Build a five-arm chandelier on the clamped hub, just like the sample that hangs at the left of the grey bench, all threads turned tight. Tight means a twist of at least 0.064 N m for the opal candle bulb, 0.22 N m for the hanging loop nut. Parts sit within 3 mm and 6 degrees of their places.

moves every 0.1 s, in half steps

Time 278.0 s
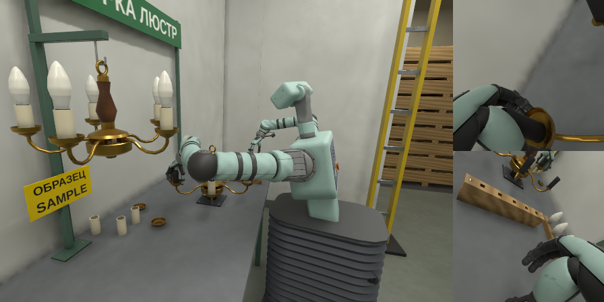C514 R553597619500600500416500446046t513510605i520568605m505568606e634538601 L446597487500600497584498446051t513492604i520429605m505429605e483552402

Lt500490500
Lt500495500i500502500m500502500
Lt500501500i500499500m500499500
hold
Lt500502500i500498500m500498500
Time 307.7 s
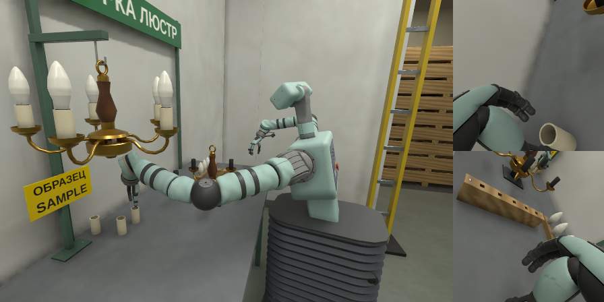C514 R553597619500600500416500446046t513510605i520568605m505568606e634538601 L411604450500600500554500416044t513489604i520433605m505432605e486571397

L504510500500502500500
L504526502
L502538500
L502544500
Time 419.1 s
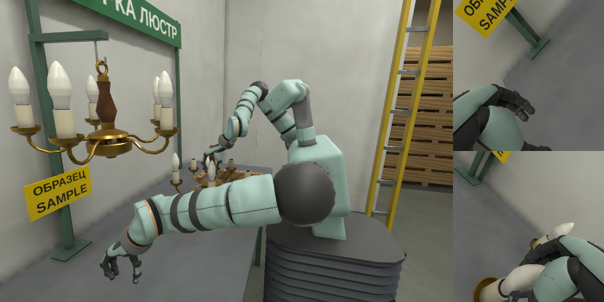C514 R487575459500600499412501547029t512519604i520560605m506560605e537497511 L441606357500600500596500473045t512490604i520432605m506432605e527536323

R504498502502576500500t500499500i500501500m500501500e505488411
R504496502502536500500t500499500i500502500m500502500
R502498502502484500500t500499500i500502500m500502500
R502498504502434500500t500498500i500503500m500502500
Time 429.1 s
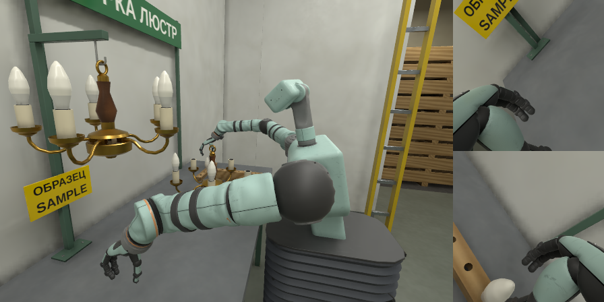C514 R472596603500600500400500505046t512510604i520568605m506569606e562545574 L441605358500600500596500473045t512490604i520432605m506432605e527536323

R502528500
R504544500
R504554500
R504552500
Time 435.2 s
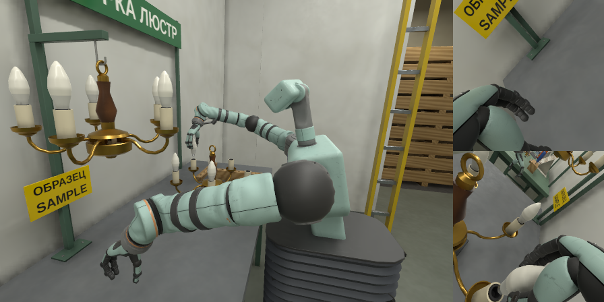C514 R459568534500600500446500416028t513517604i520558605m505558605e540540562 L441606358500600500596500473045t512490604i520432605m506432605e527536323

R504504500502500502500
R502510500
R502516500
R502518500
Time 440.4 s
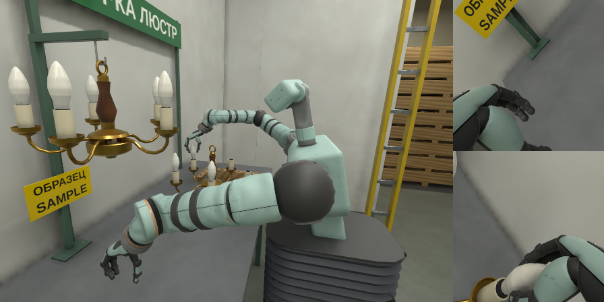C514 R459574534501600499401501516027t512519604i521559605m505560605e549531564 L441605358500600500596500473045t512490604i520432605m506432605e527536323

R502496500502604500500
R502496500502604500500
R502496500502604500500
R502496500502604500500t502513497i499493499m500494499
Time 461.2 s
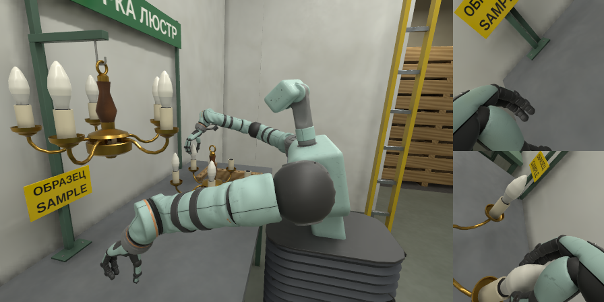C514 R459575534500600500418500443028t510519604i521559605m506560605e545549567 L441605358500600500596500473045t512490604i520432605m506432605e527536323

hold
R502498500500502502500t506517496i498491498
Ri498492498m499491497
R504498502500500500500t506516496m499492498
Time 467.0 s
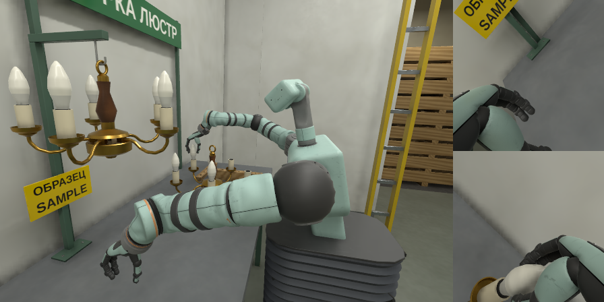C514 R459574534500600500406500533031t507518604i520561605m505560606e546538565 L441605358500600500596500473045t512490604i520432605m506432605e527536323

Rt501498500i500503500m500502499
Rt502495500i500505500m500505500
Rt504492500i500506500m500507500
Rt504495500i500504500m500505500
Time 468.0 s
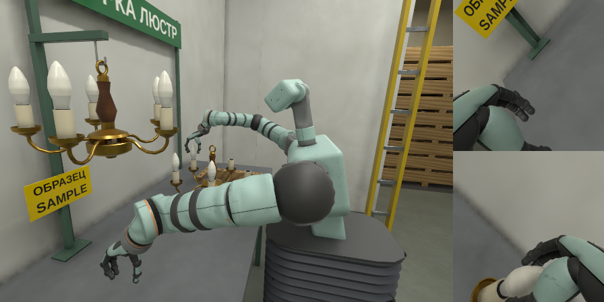C514 R459573534500600500406500533044t512511604i521568605m505568605e546538565 L441606358500600500596500473045t512490604i520432605m506432605e527536323

R502440502500496500500
R498420502500492500500
R485422506500488500500
R469438509500484500500
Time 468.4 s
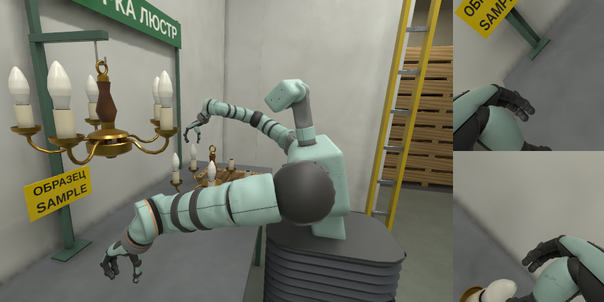C514 R457559535500600500404500528046t512510604i520568605m506568605e544533562 L441605358500600500596500473045t512490604i520432605m506432605e527536323

R448478522500480500500
R431516531500478502500
R430548538500476502500
R438566539502476502500
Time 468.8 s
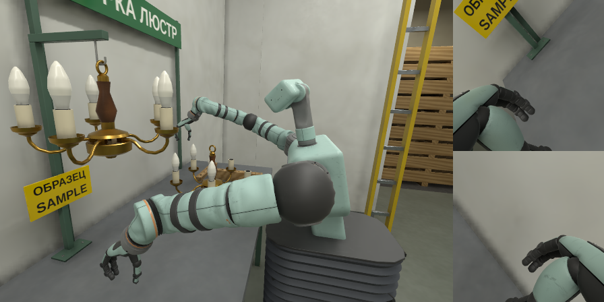C514 R443561541501600499401501511046t512510604i520569605m506568605e535538557 L441606358500600500596500473045t512490604i520432605m506432605e527536323

R453570533502478502500
R468562523500482502500
R482546516500488504500
R493528511500492502500
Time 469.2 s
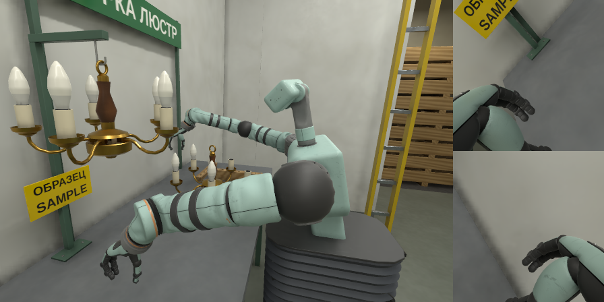C514 R435574546500600500400500498046t512510604i520569605m506568605e529547554 L441606358500600500596500473045t512490604i520432605m506432605e527536323

R499510506500496502500
hold
hold
R504498500
hold
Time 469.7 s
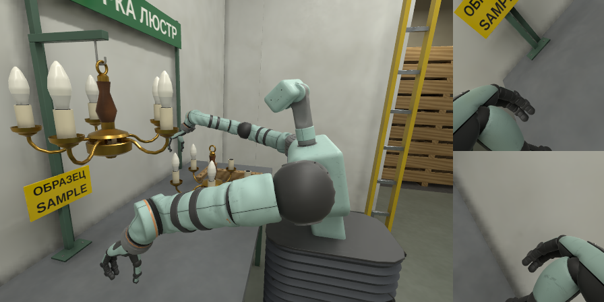C514 R434576546500600500400500496046t512510604i520569605m506568605e529548554 L441606358500600500596500473045t512490604i520432605m506432605e527536323

B498495500
B496485500
R507496505500500500500 B493474500
R509498511 B490464500
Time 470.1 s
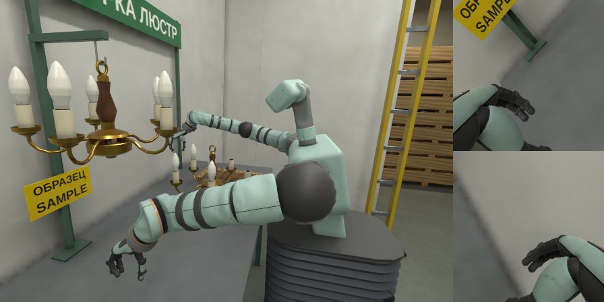C514 R437576551500600500400500496046t512510604i520569605m506568605e533548560 L444606362501600501596500473045t512490604i520432605m506432605e531536329

B488456500
B486448500
B484442500
B483439500
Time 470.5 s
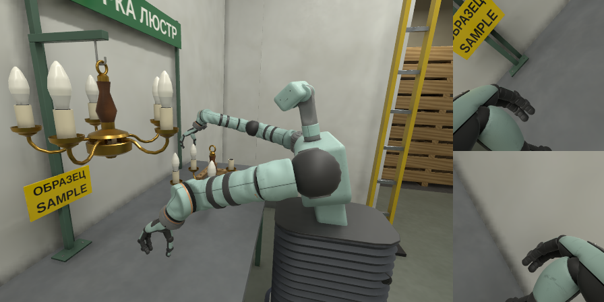C514 R449576572500600500400500496046t512510604i520569605m506568605e544548579 L456606383500600500596500473045t512490604i520432605m506432605e542536348

B483437500
B483437500
B483439500
B484443500
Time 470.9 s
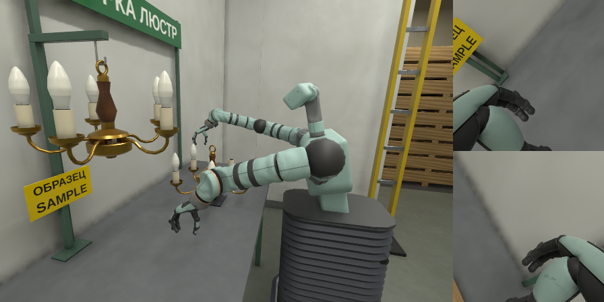C514 R464576596500600500400500496046t512510604i520569605m506568605e559548603 L471605407500600500596500473045t512490604i520432605m506432605e557536372

B486448500
B488455500
B490464500
B493474499
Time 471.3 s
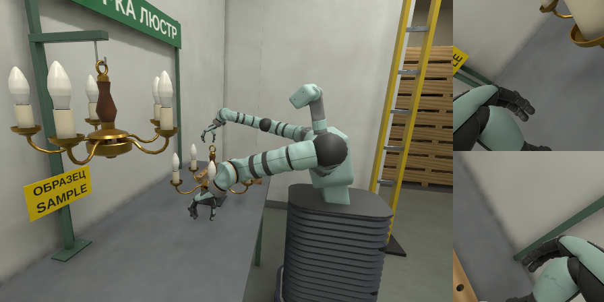C514 R475576615500600499400500496046t512510604i520569605m506568605e570548621 L482605426500600500596500473045t512490604i520432605m506432605e568536390

B496485499
hold
hold
hold
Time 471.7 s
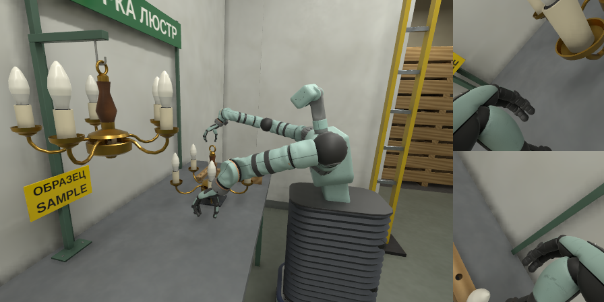C514 R477576617500600500400500496046t512510604i520569605m506568605e572548624 L484606429500600500596500473045t512490604i520432605m506432605e570536394

hold
hold
hold
hold
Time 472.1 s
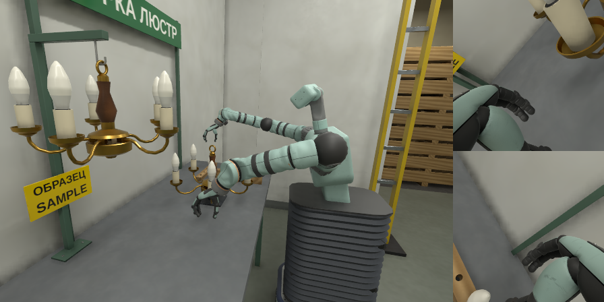C514 R477576617500600500400500496046t512510604i520569605m506568605e572548625 L484605429500600500596500473045t512490604i520432605m506432605e570536394

hold
hold
hold
R502510504
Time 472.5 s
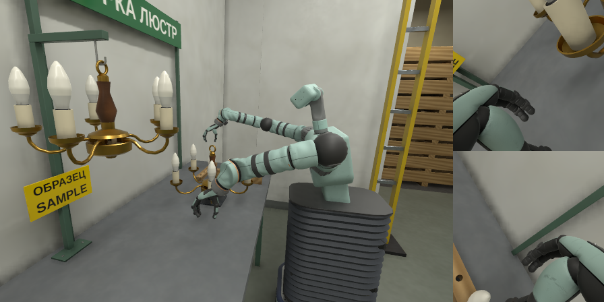C514 R477576617500600500400500496046t512510604i520569605m506568605e572548625 L484606428500600500596500473045t512490604i520432605m506432605e570536394

R503526506
R502546504
R502560502
R502564502
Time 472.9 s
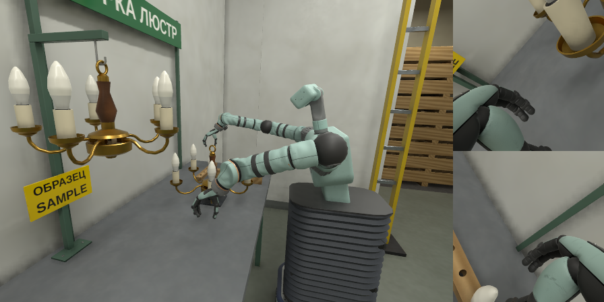C514 R477586618500600500400500496046t512510604i520569605m506568605e572553626 L484606428500600500596500473045t512490604i520432605m506432605e570536394

R504564500
R504564500
R504564500
R504562502
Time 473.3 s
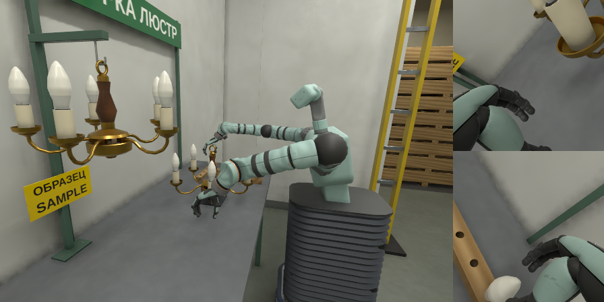C514 R477601618500600500400500496046t512510604i520569605m506568605e573560627 L484605428500600500596500473045t512490604i520432605m506432605e570536394

R504556502
R502542502
R502528500
R504512500
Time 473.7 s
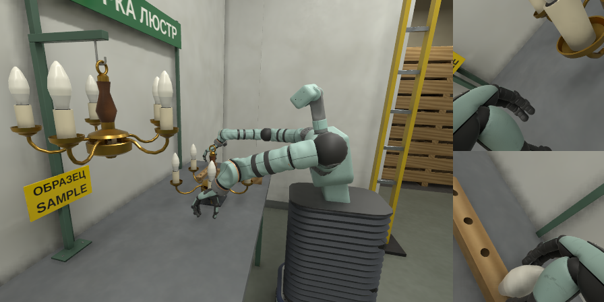C514 R477611618500600500400500496046t512510604i520569605m506568605e573566627 L484606428500600500596500473045t512490604i520432605m506432605e570536394

hold
hold
Rt501503500i500497500m500497500
Rt501506500i500492500m500492500
Ri500490500m500495500
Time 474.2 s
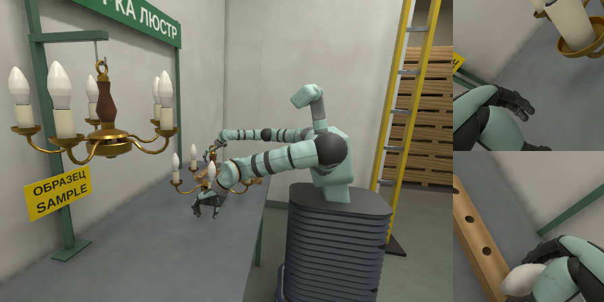C514 R477611618500600500400500496041t513512604i520566606m506565605e574566627 L484606428500600500596500473045t512490604i520432605m506432605e570536394

Rt500505500i500495500m500495500
Rt500504500i500496500m500495500
Ri500499500
Rt500504499i500496499m500498499
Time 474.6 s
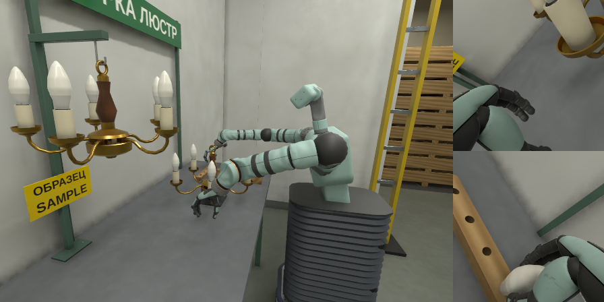C514 R477611618500600500400500496031t513516604i520560606m506560605e574566627 L484606428500600500596500473045t512490604i520432605m506432605e570536394

Rt501511498i500493498m499497498
Rt501516497i499491498m499494498
R504492500t501516497
R502486500t501514497
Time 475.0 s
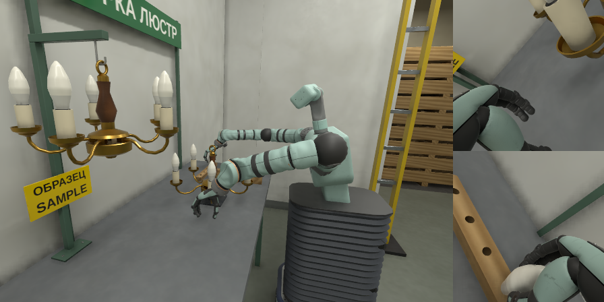C514 R477611618500600500400500496028t513518604i520559605m505559605e574566627 L484606428500600500596500473045t512490604i520432605m506432605e570536394

R502476500t501512497
R504468500
R504470502
R502476502
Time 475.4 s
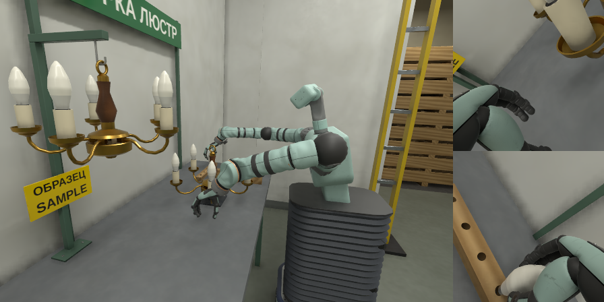C514 R477606618500600500400500496028t513518604i520558605m505559605e574563627 L484606428500600500596500473045t512490604i520432605m506432605e570536394

hold
R504494500
hold
hold
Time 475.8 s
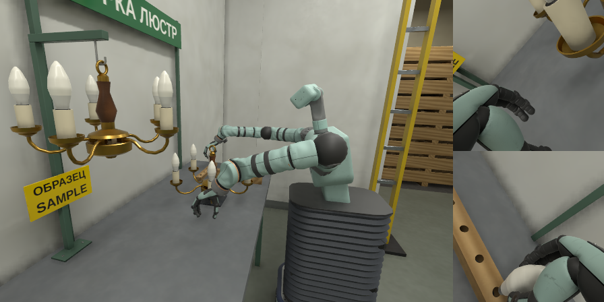C514 R477604618500600500400500496028t513518604i520558605m505559605e573563627 L484606428500600500596500473045t512490604i520432605m506432605e570536394

R509492493500494500500e500494500
R518486482500490500500
R531476467500482500500
R543468451500474500500t501514497i499491498
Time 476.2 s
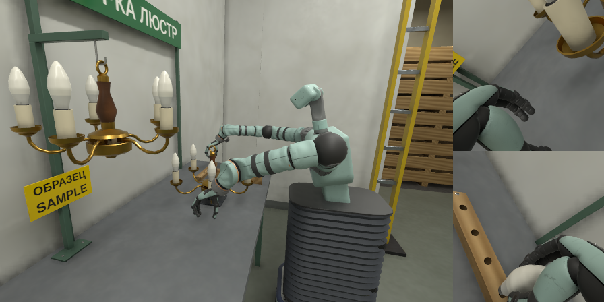C514 R480602614500600500401500488028t513518604i520558605m505559605e576561630 L484606428500600500596500473045t512490604i520432605m506432605e570536394

R550462440500468500500t502516497i499490498m500494498
R553458432498466500500t502517496m500493498
R553456430498464498500t502518495i499489497m500492497
R551454428498462498500t502518496
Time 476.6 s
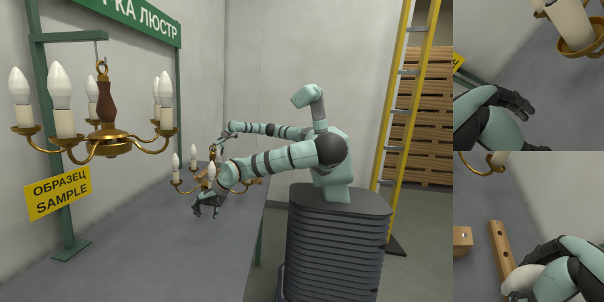C514 R491594599499600500407500464028t513518604i520558606m505559605e581558634 L484605428500600500596500473045t512490604i520432605m506432605e570536394

R550456424498462498500t502517496m500493498
R548456423500462498500
R544454423500464498500t502516496i498491497m500494498
R542456421498464498500t502515497i498491498
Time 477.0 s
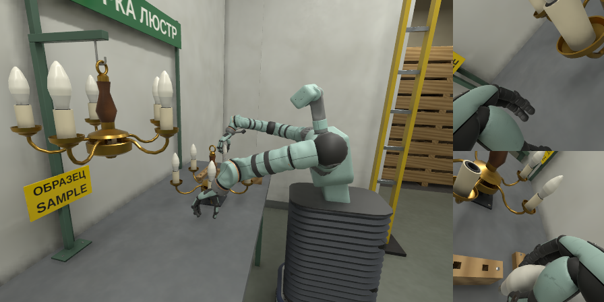C514 R501585583500600501420500440028t513518604i520558605m505559605e581554634 L484606428500600500596500473045t512490604i520432605m506432605e570536394

R542456419498462500500t502514497m500495498
R540458417498462500500t502515497
R536458418498464498500
R535460416500464498500
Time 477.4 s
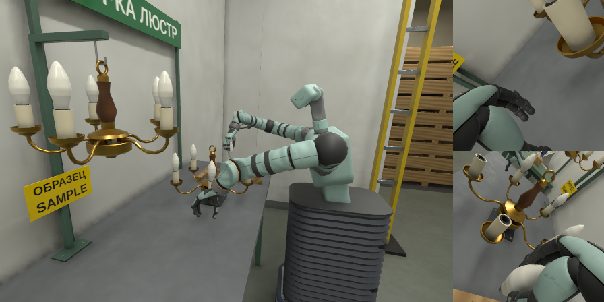C514 R509576565500600500440500420028t513518604i520558606m505559605e576551629 L484606428500600500596500473045t512490604i520432605m506432605e570536394

R533460414500462500500
R531462414498462500500t501510498i499493498m501497499
R529466412498464500500
R527470413498464500500
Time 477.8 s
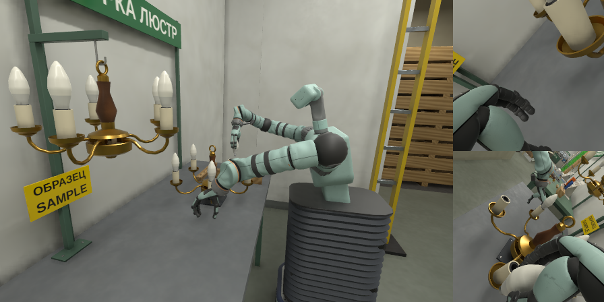C514 R515569545500600500465500406029t513517604i520558605m506559605e568548619 L484606428500600500596500473045t512490604i520432605m506432605e570536394

R525472411500464498500t501511498
R525476409500464500500t501513497i499492498m500496499
R523480409498464500500t501514497m500495499
R521484409498464500500t501516497i499490498m499494499
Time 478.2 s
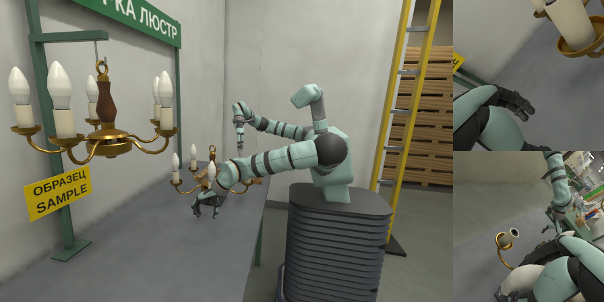C514 R520564525501600500492500400028t513517604i520558605m506559605e559545604 L484606428500600500596500473045t512490604i520432605m506432605e570536394

R520492407498466500500t502518495m499493498
R520498407500466502500t502519495i498489497
R519502410500464502500t502517496
R517508412498466500500t502515496i498490497m500494498
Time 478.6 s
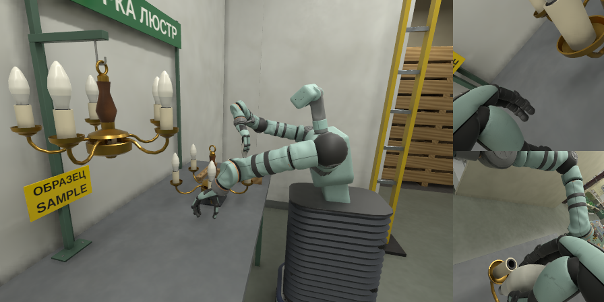C514 R524564504501600501519501402028t513518604i520558605m505559605e553545584 L484606428500600500596500473045t512490604i520432605m506432605e570536394

R514512424498472500500t502514497
R512512442498478502500t501514497i499491498m500495499
R510508463498484502500
R506504479498490502500t501515497
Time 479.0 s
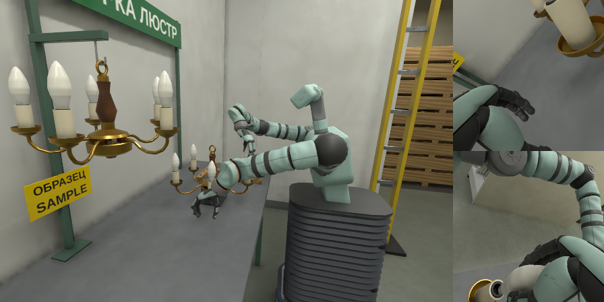C514 R526567491501600500537500407028t513518604i520558605m505559605e552546569 L484606428500600500596500473045t512490604i520432605m506432605e570536394

R505502491
Rt501509498i499493498m501497499
hold
R502496502500500500500t501508499
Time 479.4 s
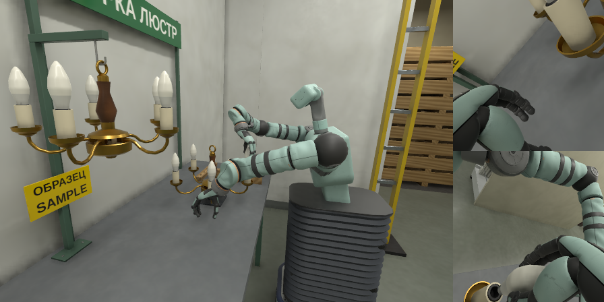C514 R526567489500600500538500408029t513517604i520558605m506559605e552546568 L484606428500600500596500473045t512490604i520432605m506432605e570536394

Rt501510498
Rt501513498m500496499
Rt502514497i499493498
Ri499492498
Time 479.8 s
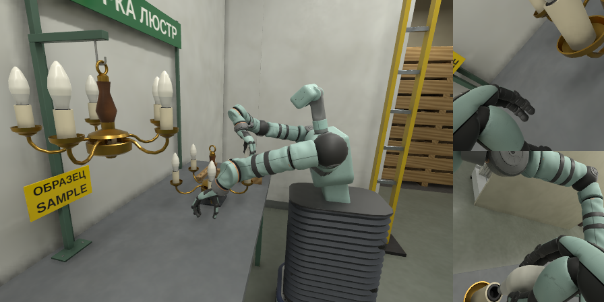C514 R526567489500600500539500408029t513517604i520558605m506559605e552546567 L484606428500600500596500473045t512490604i520432605m506432605e570536394

hold
R502496504
hold
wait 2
R506500503500500502500
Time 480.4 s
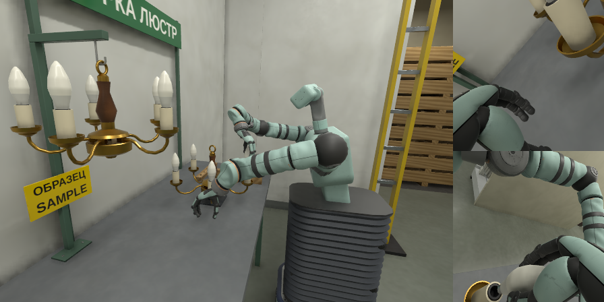C514 R526567489500600500538500408028t513517604i520558605m506559605e552546568 L484606428500600500596500473045t512490604i520432605m506432605e570536394

R508504503498500504500e499500508
R506510503
R504516504
R502518502
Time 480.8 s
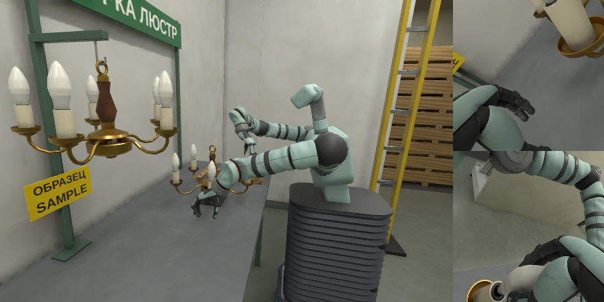C514 R527570490499600499538500408028t513517604i520558605m506559605e552548570 L484606428500600500596500473045t512490604i520432605m506432605e570536394

R502516502
R504508502
hold
hold
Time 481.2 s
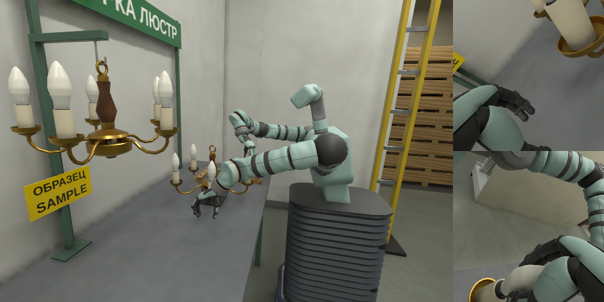C514 R526573490499600499539500408028t513517604i520558605m506559605e552549570 L484606428500600500596500473045t512490604i520432605m506432605e570536394

R502498502500510500500
R500498502502520500500
R502496502502526498500
R502494502500530498500m500495498
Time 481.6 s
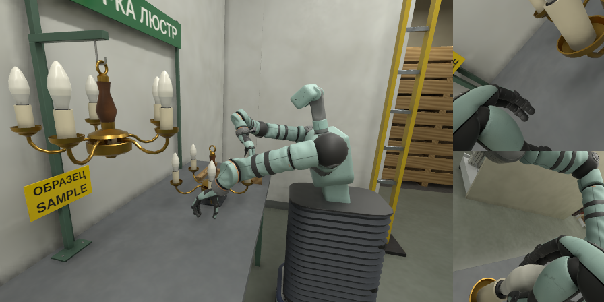C514 R526573490500600500526501404028t513518604i520559605m506559605e552549573 L484606428500600500596500473045t512490604i520432605m506432605e570536394

R502494502498534500500t502515497i498490498m499494498
R502494502500540500500t502517496i498489497m499493497
R502496502500562498500
R502496502500584500500
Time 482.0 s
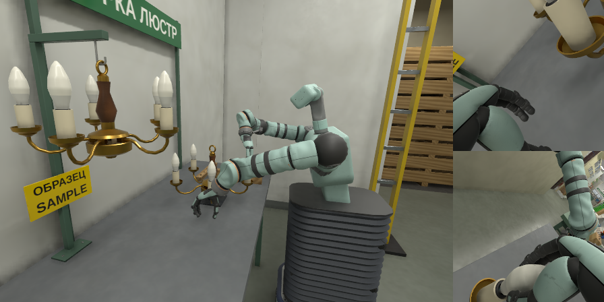C514 R526573489501600501492501400028t514518604i519558605m505559605e552545579 L484606428500600500596500473045t512490604i520432605m506432605e570536394

R502494504500594502500
R502494502498596500500t501518495
R502494502498596500500
R504494502500598500500
